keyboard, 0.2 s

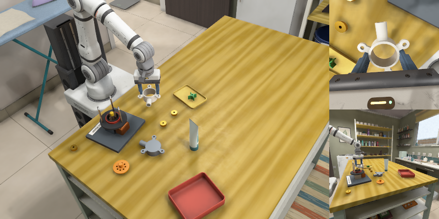R -139 944 1074, 0 100 0, -100 0 7, 64. Camera 1025, -5 70 71, 100 7 0

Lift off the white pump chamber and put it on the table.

> d1 f28 x10
